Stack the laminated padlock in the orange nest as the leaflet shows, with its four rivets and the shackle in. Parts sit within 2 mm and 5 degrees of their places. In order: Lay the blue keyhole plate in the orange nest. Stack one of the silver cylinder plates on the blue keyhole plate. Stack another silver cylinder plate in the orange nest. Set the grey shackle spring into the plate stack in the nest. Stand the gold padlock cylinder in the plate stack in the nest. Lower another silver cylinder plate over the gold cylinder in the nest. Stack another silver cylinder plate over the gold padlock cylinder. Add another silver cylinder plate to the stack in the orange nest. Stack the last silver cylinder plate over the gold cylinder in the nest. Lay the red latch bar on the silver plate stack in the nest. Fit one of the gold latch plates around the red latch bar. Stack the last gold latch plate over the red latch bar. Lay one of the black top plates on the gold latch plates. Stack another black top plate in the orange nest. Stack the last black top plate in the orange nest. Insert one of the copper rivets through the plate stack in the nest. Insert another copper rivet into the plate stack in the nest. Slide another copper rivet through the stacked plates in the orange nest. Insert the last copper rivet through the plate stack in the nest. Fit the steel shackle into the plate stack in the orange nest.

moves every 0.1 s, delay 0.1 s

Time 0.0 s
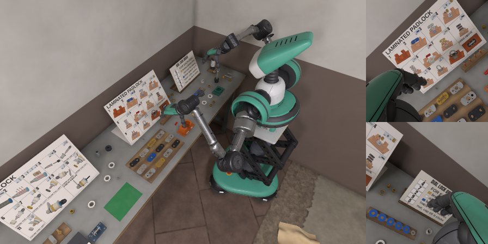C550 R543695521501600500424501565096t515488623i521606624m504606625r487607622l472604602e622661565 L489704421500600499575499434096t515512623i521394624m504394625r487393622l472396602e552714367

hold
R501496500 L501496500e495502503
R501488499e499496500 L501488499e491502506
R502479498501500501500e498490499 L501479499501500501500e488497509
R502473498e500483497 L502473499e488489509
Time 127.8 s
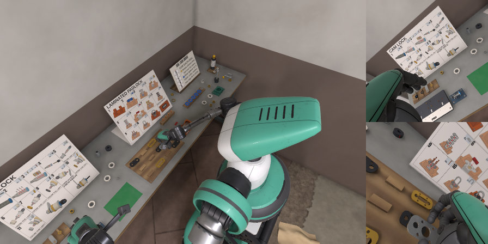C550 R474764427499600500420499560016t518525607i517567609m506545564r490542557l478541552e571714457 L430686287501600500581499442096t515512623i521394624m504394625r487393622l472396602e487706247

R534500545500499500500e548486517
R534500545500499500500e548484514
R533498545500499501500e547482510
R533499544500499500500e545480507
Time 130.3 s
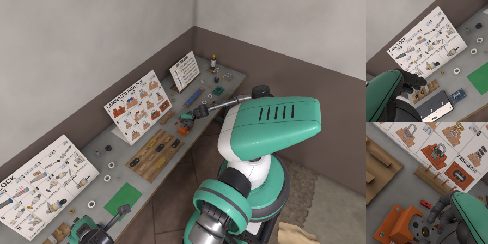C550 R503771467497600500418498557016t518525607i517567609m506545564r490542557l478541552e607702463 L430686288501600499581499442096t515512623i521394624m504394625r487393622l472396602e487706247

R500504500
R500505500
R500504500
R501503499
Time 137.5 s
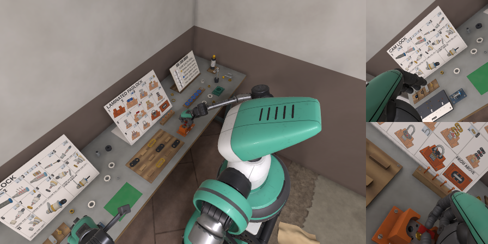C550 R503770467499600500418499558001t517535607i518556608m506544564r490543557l478541552e606702463 L430686287501600499581499442096t515512623i521394624m504394625r487393622l472396602e487706247

hold
hold
R500502500496500501500
R500504500493500503500
R501504500494500502500
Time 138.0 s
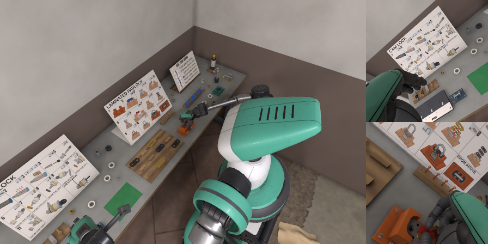C550 R503770467499600497418501558001t517535607i518556608m506544564r490543557l478541552e607702463 L430686287501600500581499442096t515512623i521394624m504394625r487393622l472396602e487706247

R501503500
R500503500
R500503499
R500502500
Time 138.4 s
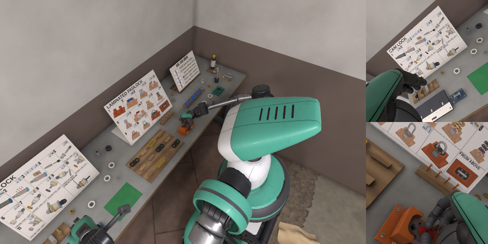C550 R503772466497600493418502558001t517535607i518556608m506544564r490543557l478541552e607702463 L430686287501600500581499442096t515512623i521394624m504394625r487393622l472396602e487706247

R500502500
R500502500
hold
R500501500
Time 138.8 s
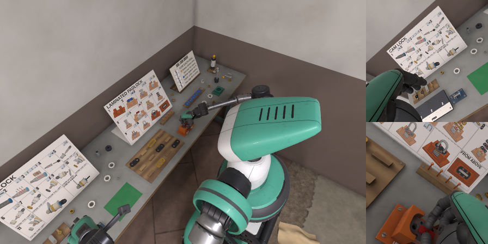C550 R503773466497600493418502558001t517535607i518557608m506544564r490543557l478541552e607702463 L430686287501600500581499442096t515512623i521394624m504394625r487393622l472396602e487706247

hold
hold
Rt501504498i501496497
hold
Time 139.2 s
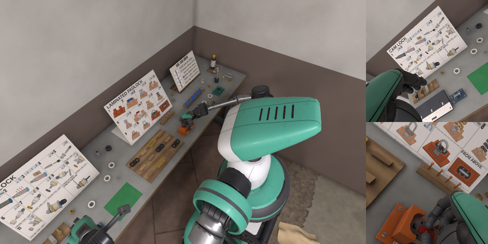C550 R503773466497600493418502558001t517535607i518557608m506544564r490543557l478541552e607702463 L430686287501600500581499442096t515512623i521394624m504394625r487393622l472396602e487706247

Rt501503499i501497498
Rt500501500i500499500
Rt500499500i500501501
Rt500498500
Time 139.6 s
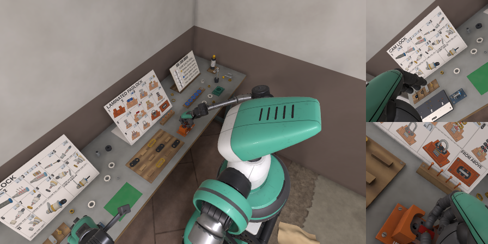C550 R503773466497600493418502558001t518535607i519557608m506544564r490543557l478541552e607702463 L430686287501600500581499442096t515512623i521394624m504394625r487393622l472396602e487706247

Rt500497500i500503500
Rt500497500
Rt500497500i499506499m500499504r500498503l500499502
Rt500499500m500500506r500498504l501497503
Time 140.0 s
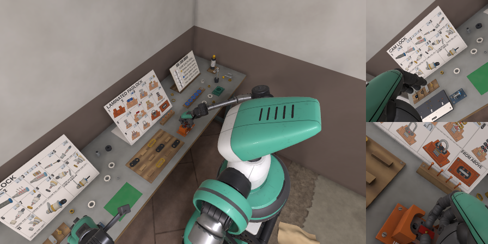C550 R503773466497600493418502558005t518532606i519559608m506544564r490543557l478541552e607702463 L430686287501600500581499442096t515512623i521394624m504394625r487393622l472396602e487706247

Ri499503500m500500506r500499503l501499505
Rm500500506r501498503
R500498500r500498503l500500502
R500494500r500499503l500500502
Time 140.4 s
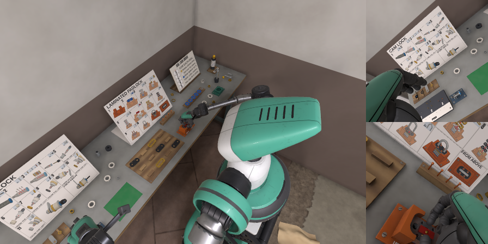C550 R503773466497600493418502558008t518531606i518564608m506543572r490540562l479540557e607702463 L430686287501600500581499442096t515512623i521394624m504394625r487393622l472396602e487706247

R500489500r500500502
R500485500m500500501l500500502
R500482500r500501502
R500481500
